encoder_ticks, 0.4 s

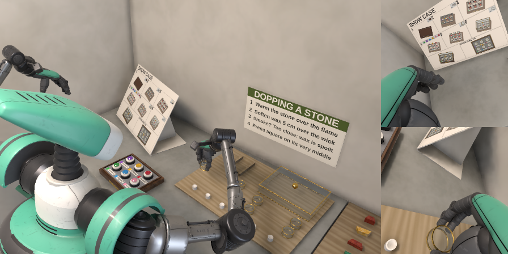R joints 70 33 -50 88 75 -75 -17, 577 -74 101, 0 0 -100, 51 86 0, 32, tips 15 23 124, 24 70 125, 5 70 125, -10 43 55, -22 42 51. L joints -50 75 107 115 96 -100 11, 332 463 325, 0 0 -100, -100 0 0, 96, tips 15 12 123, 21 -106 124, 4 -106 125, -13 -107 122, -28 -104 102. Torso joints 230. Base. Camera -309 -637 932, 69 49 -53, 59 -81 1
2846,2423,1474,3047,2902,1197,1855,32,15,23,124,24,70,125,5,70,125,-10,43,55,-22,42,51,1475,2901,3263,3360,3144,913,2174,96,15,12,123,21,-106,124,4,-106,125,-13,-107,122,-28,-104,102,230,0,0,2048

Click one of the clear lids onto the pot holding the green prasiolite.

2847,2413,1464,3064,2888,1198,1882,17,17,46,118,23,58,123,6,59,122,-10,43,56,-21,42,51,1475,2900,3263,3360,3144,913,2173,96,15,12,123,21,-106,124,4,-106,125,-13,-107,122,-28,-104,102,230,0,0,2048
